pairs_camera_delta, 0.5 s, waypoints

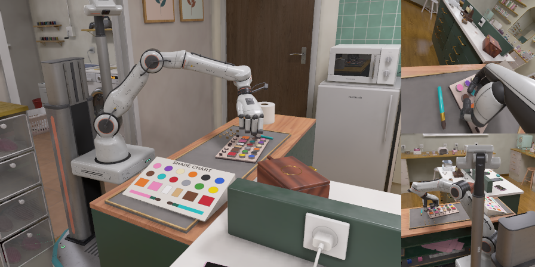R 242 18 1472, 4 94 33, 15 32 -94, 7, tips 24 46 154, 25 87 156, 9 61 104, -14 57 92, -30 56 83. Base. Camera 535, -4 -94 -33

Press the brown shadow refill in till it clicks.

position x=-2 y=-1 z=-1 rotation rx=+0.0 ry=-0.1 rz=+0.1 grip=-7 thumb thumb_x=+0 thumb_y=+5 thumb_z=+0 index index_x=+1 index_y=-9 index_z=+0 middle middle_x=+0 middle_y=+0 middle_z=+2 ring ring_x=+0 ring_y=+0 ring_z=+1 little little_x=+0 little_y=+0 little_z=+1 | base forward=+0 left=+0 turn_left=+0.0
